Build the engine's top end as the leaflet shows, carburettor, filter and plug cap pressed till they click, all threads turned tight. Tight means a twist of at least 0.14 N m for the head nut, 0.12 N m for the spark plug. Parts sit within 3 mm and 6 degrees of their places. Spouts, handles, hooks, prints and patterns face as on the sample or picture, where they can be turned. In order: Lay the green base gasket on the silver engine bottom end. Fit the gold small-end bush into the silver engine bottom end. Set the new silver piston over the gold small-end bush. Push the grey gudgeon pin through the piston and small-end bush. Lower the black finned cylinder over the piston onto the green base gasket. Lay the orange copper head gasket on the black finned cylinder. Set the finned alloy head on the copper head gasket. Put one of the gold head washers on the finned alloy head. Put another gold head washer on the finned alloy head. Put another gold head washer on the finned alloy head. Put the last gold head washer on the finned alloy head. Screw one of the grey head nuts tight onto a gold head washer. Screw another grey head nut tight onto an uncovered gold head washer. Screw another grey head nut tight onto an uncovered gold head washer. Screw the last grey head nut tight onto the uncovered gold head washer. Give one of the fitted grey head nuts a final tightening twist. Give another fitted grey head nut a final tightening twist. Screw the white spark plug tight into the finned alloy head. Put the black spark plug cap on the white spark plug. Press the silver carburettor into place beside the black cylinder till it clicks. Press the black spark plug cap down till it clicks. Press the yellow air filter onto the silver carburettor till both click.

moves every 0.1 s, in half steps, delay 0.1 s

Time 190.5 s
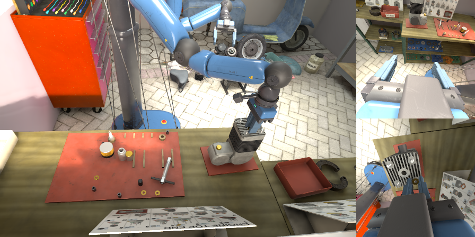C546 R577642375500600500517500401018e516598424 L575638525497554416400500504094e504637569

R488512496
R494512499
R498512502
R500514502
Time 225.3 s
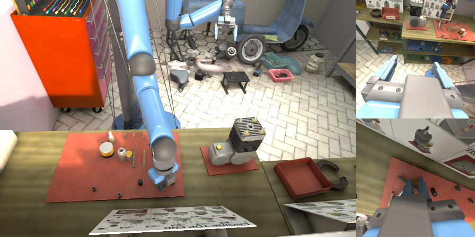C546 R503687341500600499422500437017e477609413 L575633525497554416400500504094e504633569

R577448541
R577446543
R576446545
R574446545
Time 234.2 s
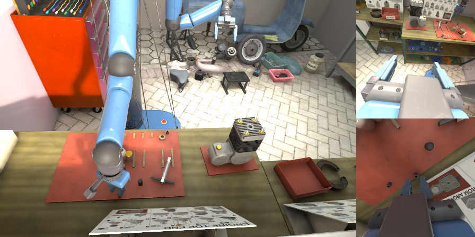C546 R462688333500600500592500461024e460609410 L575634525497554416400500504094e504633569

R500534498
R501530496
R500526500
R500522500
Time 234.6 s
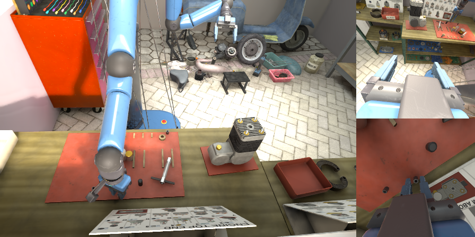C546 R462695333500600500592500461024e460606407 L575634525497554416400500504094e504633569

R500512500
hold
hold
R500500500500500500476
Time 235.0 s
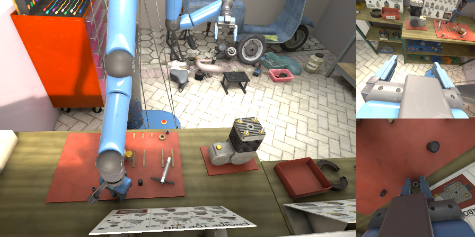C546 R462698333500600500592500461024e460603404 L575634525497554416400500504094e504633569

hold
hold
hold
hold
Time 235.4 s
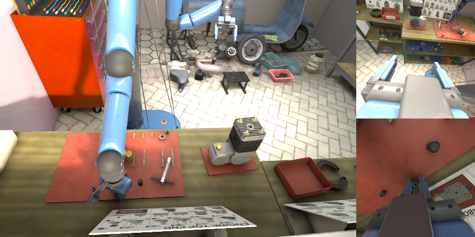C546 R462698333500600500592500461013e460603404 L575634525497554416400500504094e504633569

hold
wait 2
R500482500
R506462503500498500500
R529452508500492500500
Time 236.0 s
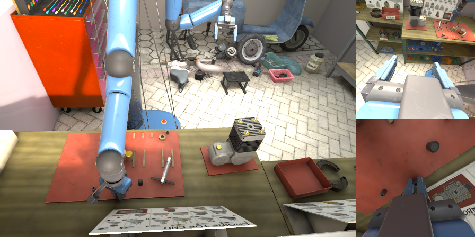C546 R462696333500600500592500461012e460604405 L575634525497554416400500504094e504633569

R559448513500484500500
R581450516500478500500
R592454519502476500500
R596456522502476500500
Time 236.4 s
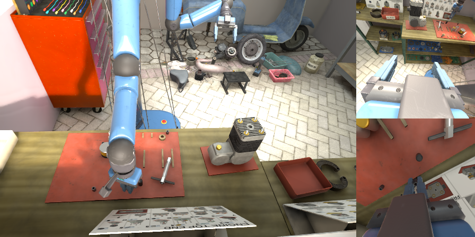C546 R473685335500600499596500471012e465611413 L575633525497554416400500504094e504633569

R594458522500474500500
R594458524500474500500
R593456528502474500500
R593456530502474498500
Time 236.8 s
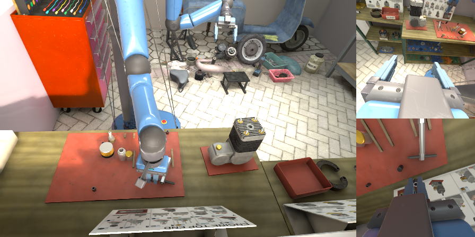C546 R495676340499600500600501490012e473613417 L575634525497554416400500504094e504633569

R593456530500476498500
R591458529500476500500
R590458531500474500500
R590456533500474498500
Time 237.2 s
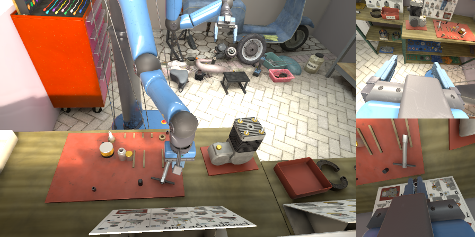C546 R515666347499600500599501510012e482612419 L575634525497554416400500504094e504633569

R590456533502476498500
R590456535502476500500
R589458539500476500500
R589460541500476500500
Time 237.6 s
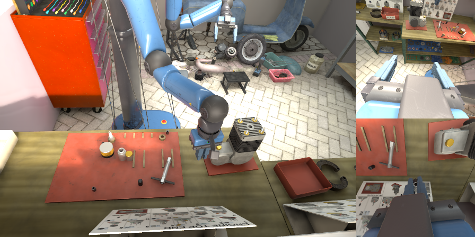C546 R536656355500600501596500529012e492609420 L575634525497554416400500504094e504633569

R589458541500476500500
R585460543500478498500
R581462542500478498500
R571466539500480500500
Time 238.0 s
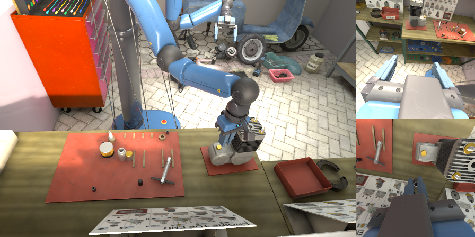C546 R555647364500600500589500546012e503604422 L575634525497554416400500504094e504633569

R560470535500484500500
R548478529500488500500
R539484524502490500500
R528490518502492498500
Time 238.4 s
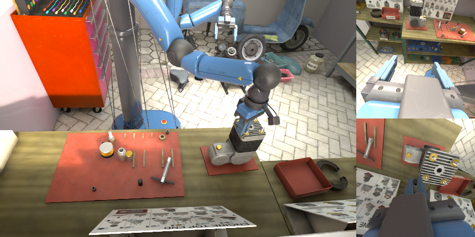C546 R569641372499600500582501557012e511599424 L575634525497554416400500504094e504633569

R518494513500494498500
R509500505
hold
hold
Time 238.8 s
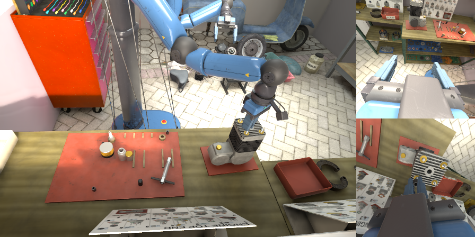C546 R574640375500600501579500561012e514597425 L575634525497554416400500504094e504633569

hold
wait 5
R504506499
R507512497
R507512497
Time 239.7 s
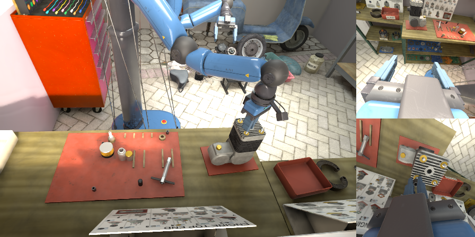C546 R574640375500600501579500561012e514596425 L575634525497554416400500504094e504633569

R504510499498500500500
R502508500
R500508500
R498510500
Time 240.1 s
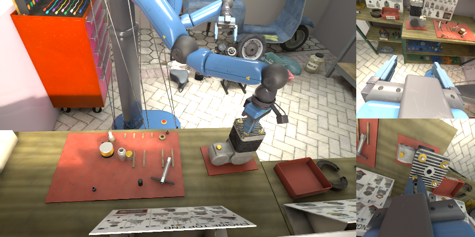C546 R575643374500600500579500561012e514596425 L575634525497554416400500504094e504633569

R498510500
R500506502
hold
hold
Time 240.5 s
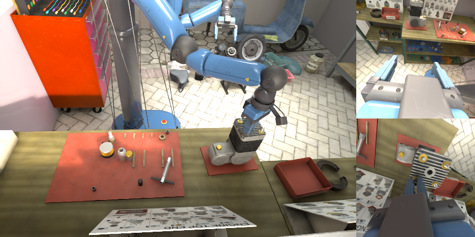C546 R575644374500600500579500561012e514596425 L575634525497554416400500504094e504633569

R500504502500546500500
R500504502502592500500
R500504502502606500500
R500504502500608500500
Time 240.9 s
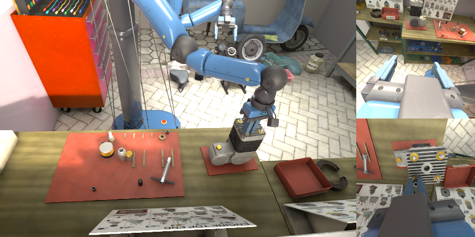C546 R575644374500600500598500521012e514596425 L575634525497554416400500504094e504633569

R500504502500610500500
R500504502502610500500
R500504502502610500500
R500502502500610500500
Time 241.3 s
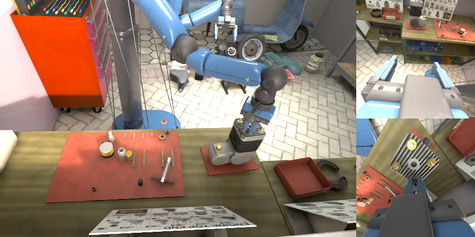C546 R575644374500600500581500442012e514596425 L575634525497554416400500504094e504633569

R500502502500608498500
R500502502500608498500
R500502502500610500500
R500502502502610500500
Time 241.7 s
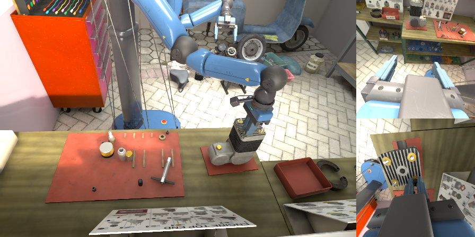C546 R575644374500600500512500401012e514596425 L575634525497554416400500504094e504633569

R500502502500608498500
R500502502500608498500
R500502502502608500500
R500502500502608500500
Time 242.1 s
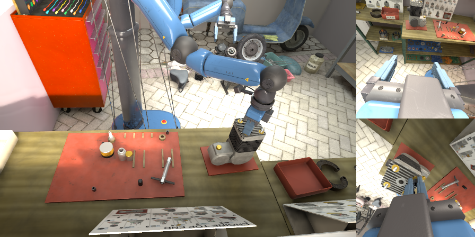C546 R575645374500600500434500425012e514596425 L575634525497554416400500504094e504633569

R500502500500608500500
R500502500500608500500
R500502502500608498500
R500502500500608498500
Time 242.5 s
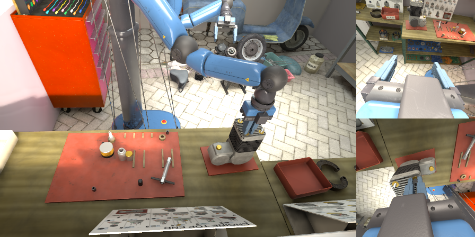C546 R575645374500600500400500499012e514596425 L575634525497554416400500504094e504633569

R500502500500608500500
R500502500500608500500
R500502500500608498500
R500502500500608498500
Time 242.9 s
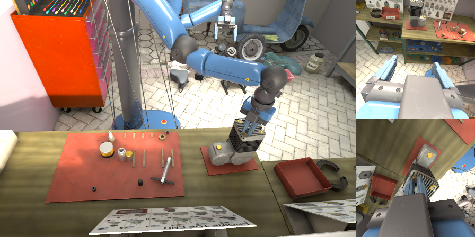C546 R575645374500600500432500573012e514596425 L575634525497554416400500504094e504633569

R500502502500608500500
R500502502500608500500
R500502502500608498500
R500502502500600500510
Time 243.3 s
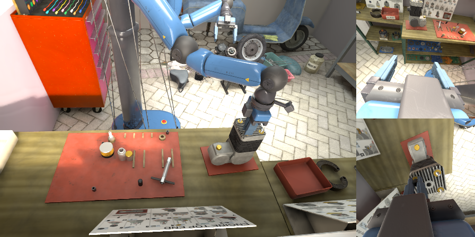C546 R575645374500600500508500600012e514596425 L575634525497554416400500504094e504633569

R500502502500562500509
hold
hold
R500498498500492500500
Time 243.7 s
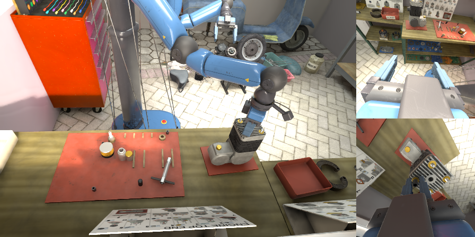C546 R575645374500600500544500590022e514596425 L575634525497554416400500504094e504633569

R498498498500456500500
R498498500500416500500
R500498500500398500500
R500500500500396500500
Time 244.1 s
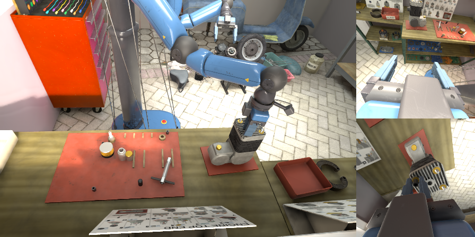C546 R575645374500600500502500600021e514596425 L575634525497554416400500504094e504633569

R500500500500396500500
R500500502500396500500
R500498500500396500500
R500500500500396500500
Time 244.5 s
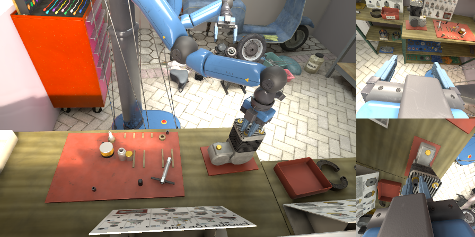C546 R575645374500600500430500571021e514596425 L575634525497554416400500504094e504633569

R500500500500396500500
R498500502500394500500
R498498500500396500500
R500500500500396500500
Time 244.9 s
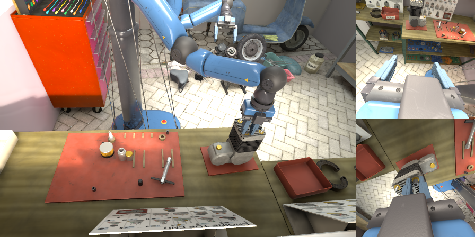C546 R575645374500600500400500498021e514597425 L575634525497554416400500504094e504633569

R500500500500396500500
R500498500500396500500
R500498500500396500500
R500500502498396500500
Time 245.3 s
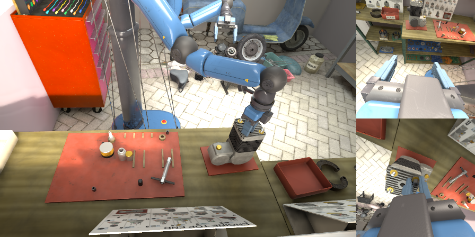C546 R575645374501600500432501427021e514596425 L575634525497554416400500504094e504633569

R500500502498396500500
R500500500500396502500
R500498500500394502500
R500498500500396500500
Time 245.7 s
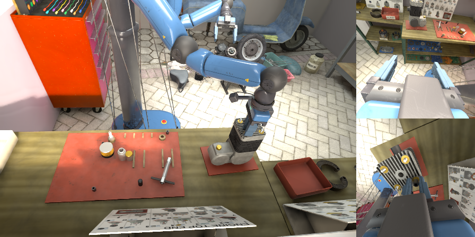C546 R575645374500600500505500400021e514596425 L575634525497554416400500504094e504633569

R500500500500396500500
R498500500500396500500
R500498500500396500500
R500498500500396500500
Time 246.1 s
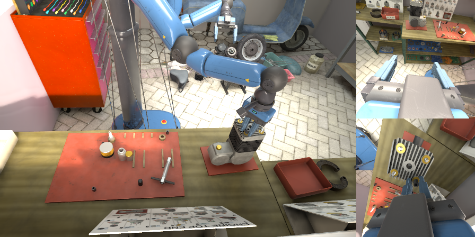C546 R575645374500600500576500435021e514596425 L575634525497554416400500504094e504633569

R500500500500396500500
R500500500500402500500
R500498500500440500500
R500498500500480498500
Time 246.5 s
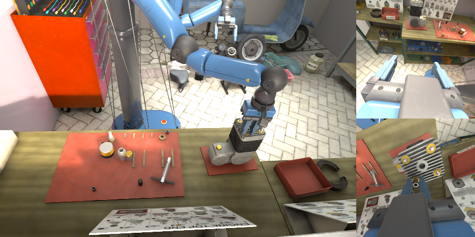C546 R575645374499600500600501503021e514596425 L575634525497554416400500504094e504633569

hold
R498500500500500500479
hold
hold
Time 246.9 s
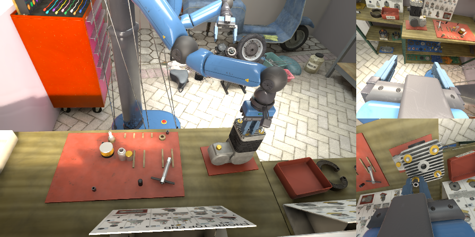C546 R575645374500600500600500506019e514596425 L575634525497554416400500504094e504633569

hold
hold
hold
R500500502500546500500
R500500502500590500500
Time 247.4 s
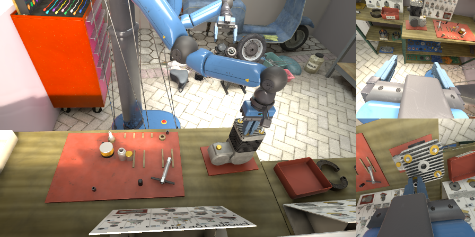C546 R575645374500600500600500501012e514596425 L575634525497554416400500504094e504633569

R500500502500604500500
R500500502500606500500
R500500500500606500500
R500500500500604500500
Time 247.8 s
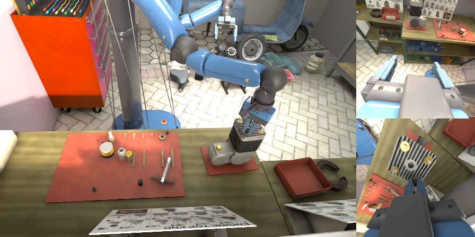C546 R575645374500600500570500429012e514596425 L575634525497554416400500504094e504633569

R500500502500604500500
R500500502500606500500
R500498502500606500500
R500498502500606500500
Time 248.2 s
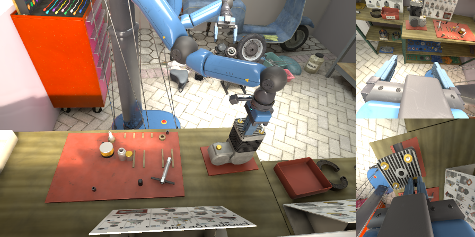C546 R575645374500600500497500400012e514596425 L575634525497554416400500504094e504633569

R500498502500606500500
R500498502500606500500
R500498502500606500500
R500498502500606498500
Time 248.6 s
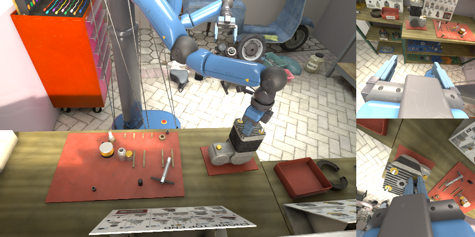C546 R575645374500600500425500434012e514596425 L575634525497554416400500504094e504633569

R500498502500606498500
R500498502500606500500
R500498502500604500500
R500498502500604498500
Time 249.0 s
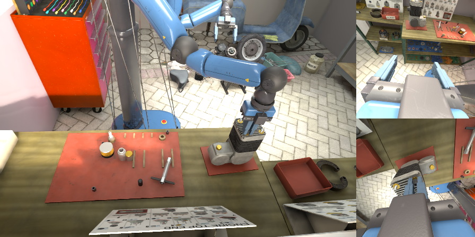C546 R575645374500600500400500509012e514596425 L575634525497554416400500504094e504633569

R500498502500606498500
R500498502500606500500
R500498502500606500500
R500498502500606498500
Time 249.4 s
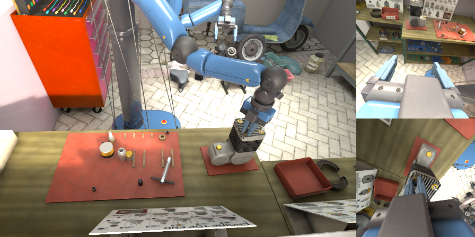C546 R575645374500600500438500579012e514596425 L575634525497554416400500504094e504633569

R500498502500606498500
R500498502500606500500
R500498502500606500500
R500498502500598498510
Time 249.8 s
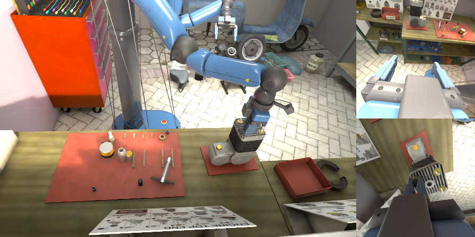C546 R575645374499600500515500599012e514596425 L575634525497554416400500504094e504633569

R500498502500560500509
R500498502500520500500
hold
hold
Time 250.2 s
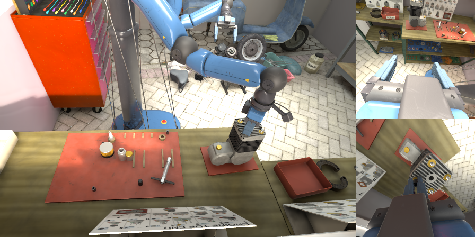C546 R575645374500600500550500587017e514596425 L575634525497554416400500504094e504633569

R500498500
R500500500500492500500
R498500498500456500500
R498500498500416500500
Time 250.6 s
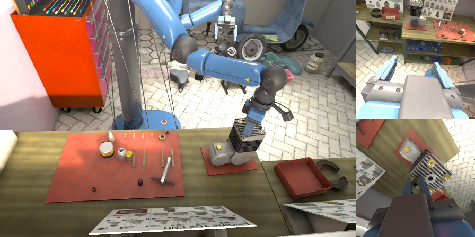C546 R575645374500600500543500590021e514596425 L575634525497554416400500504094e504633569

R500498500500398500500
R500498502500396500500
R500498502500396500500
R500500500500396500500
